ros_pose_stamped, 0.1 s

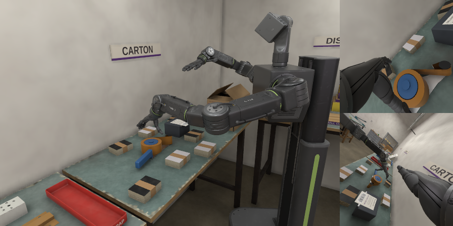R 438 -310 334, 22 27 -94, 60 72 35, 25, tips 47 87 63, 22 121 81, 3 129 86, -15 122 82, -33 103 71. L 652 42 110, 0 0 -100, -80 59 0, 81, tips 13 31 89, 18 -110 90, 3 -110 91, -10 -111 88, -26 -106 69. Base. Camera 437 1049 531, 11 -95 -30, -99 -11 -4
right_pose: {position: {x: 0.4376, y: -0.3100, z: 0.3344}, orientation: {x: 0.335, y: 0.926, z: 0.165, w: 0.059}}
right_gripper: {position: 0.0254}
right_thumb: {thumb_x: 0.0468, thumb_y: 0.0872, thumb_z: 0.0627}
right_index: {index_x: 0.0223, index_y: 0.1213, index_z: 0.0808}
right_middle: {middle_x: 0.0034, middle_y: 0.1290, middle_z: 0.0855}
right_ring: {ring_x: -0.0151, ring_y: 0.1218, ring_z: 0.0817}
right_little: {little_x: -0.0333, little_y: 0.1031, little_z: 0.0715}
left_pose: {position: {x: 0.6516, y: 0.0418, z: 0.1097}, orientation: {x: -0.451, y: 0.893, z: 0.000, w: 0.000}}
left_gripper: {position: 0.0806}
left_thumb: {thumb_x: 0.0127, thumb_y: 0.0310, thumb_z: 0.0886}
left_index: {index_x: 0.0176, index_y: -0.1098, index_z: 0.0898}
left_middle: {middle_x: 0.0035, middle_y: -0.1104, middle_z: 0.0912}
left_ring: {ring_x: -0.0105, ring_y: -0.1107, ring_z: 0.0880}
left_little: {little_x: -0.0259, little_y: -0.1055, little_z: 0.0692}
base: {forward: 0.0000, left: 0.0000, turn_left: 0.000}

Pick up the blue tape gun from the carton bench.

right_pose: {position: {x: 0.4377, y: -0.3101, z: 0.3332}, orientation: {x: 0.335, y: 0.926, z: 0.166, w: 0.059}}
right_gripper: {position: 0.0249}
right_thumb: {thumb_x: 0.0478, thumb_y: 0.0869, thumb_z: 0.0627}
right_index: {index_x: 0.0224, index_y: 0.1224, index_z: 0.0799}
right_middle: {middle_x: 0.0033, middle_y: 0.1290, middle_z: 0.0855}
right_ring: {ring_x: -0.0154, ring_y: 0.1215, ring_z: 0.0819}
right_little: {little_x: -0.0332, little_y: 0.1029, little_z: 0.0718}
left_pose: {position: {x: 0.6526, y: 0.0422, z: 0.1028}, orientation: {x: -0.451, y: 0.893, z: 0.000, w: 0.000}}
left_thumb: {thumb_x: 0.0134, thumb_y: 0.0317, thumb_z: 0.0883}
left_index: {index_x: 0.0177, index_y: -0.1098, index_z: 0.0898}
left_middle: {middle_x: 0.0033, middle_y: -0.1108, middle_z: 0.0909}
left_ring: {ring_x: -0.0104, ring_y: -0.1104, ring_z: 0.0884}
left_little: {little_x: -0.0256, little_y: -0.1050, little_z: 0.0696}
base: {forward: 0.0000, left: 0.0001, turn_left: 0.000}
